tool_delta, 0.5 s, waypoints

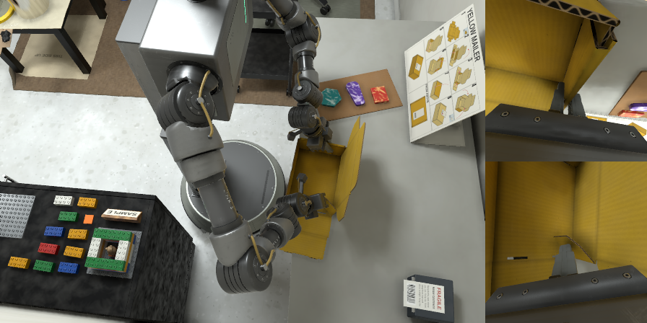R 172 1245 395, 51 80 30, 83 -55 5, 0. L 223 1253 605, 51 85 -13, 23 0 97, 9. Base. Camera 2101, -7 91 41, 100 7 0

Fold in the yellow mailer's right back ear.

R510526514500491488501 L500499500499500499491 B501500500
